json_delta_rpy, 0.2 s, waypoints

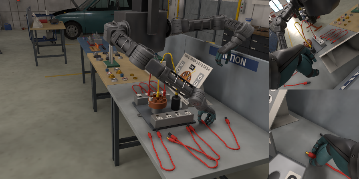R 528 75 816, -17 5 -98, 25 97 1, 25, tips 15 27 124, 21 67 125, 4 66 125, -12 68 121. L 431 308 1111, -7 19 -98, 43 89 15, 28, tips 15 -25 125, 21 -69 126, 4 -68 126, -12 -68 122. Base. Camera 1257 -915 1500, -76 52 -39, 56 83 2

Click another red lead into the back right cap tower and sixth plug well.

{"right": {"position": {"x": -0.8, "y": -0.6, "z": -3.5}, "rotation": {"roll": -0.1, "pitch": 0.0, "yaw": 0.0}, "grip": 0.18, "thumb": {"thumb_x": 0.0, "thumb_y": 4.0, "thumb_z": 0.0}, "index": {"index_x": 0.0, "index_y": -5.0, "index_z": 0.0}, "middle": {"middle_x": 0.0, "middle_y": -4.0, "middle_z": 1.0}, "ring": {"ring_x": 0.0, "ring_y": -4.0, "ring_z": 0.0}}, "left": {"position": {"x": -0.4, "y": 0.1, "z": -0.1}, "thumb": {"thumb_x": -0.5, "thumb_y": 0.8, "thumb_z": 0.0}, "index": {"index_x": 0.0, "index_y": -0.1, "index_z": 0.0}, "middle": {"middle_x": 0.0, "middle_y": -0.4, "middle_z": 0.0}, "ring": {"ring_x": -0.3, "ring_y": -0.6, "ring_z": 0.0}}}
